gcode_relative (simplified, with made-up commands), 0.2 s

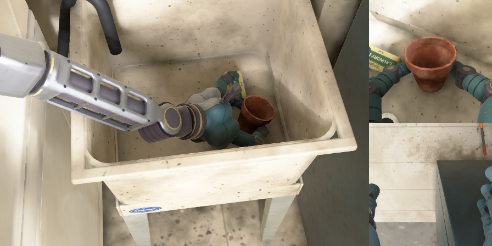R 651 44 265, 0 0 -100, 0 100 0, 202, tips 0 -119 232, 37 116 235, 0 116 235, -37 116 235. L 550 783 60, 69 31 -65, 41 -91 0, 65, tips 0 48 232, 37 -125 232, 0 -45 234, -37 -125 232. Camera 332 169 1198, 3 48 -88, 99 -12 -3

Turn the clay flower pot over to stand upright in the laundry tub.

T1 G91 G1 X0.0 Y-0.4 Z0.1
T2 G91 G1 X-2.6 Y-1.9 Z-1.8 A-2.1 B4.0 C-0.2 S50.0
